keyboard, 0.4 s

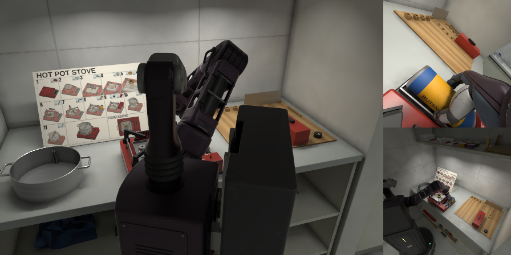R 24 594 1005, -11 99 -5, 94 12 33, 48, tips 14 8 104, 20 69 105, 6 69 105, -8 36 47, -18 35 43. Base. Camera 643, 0 47 88, 100 -1 0

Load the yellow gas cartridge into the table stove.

> d1 f1 x12 thumb -3 -32 7 index 1 16 2 middle 0 16 4
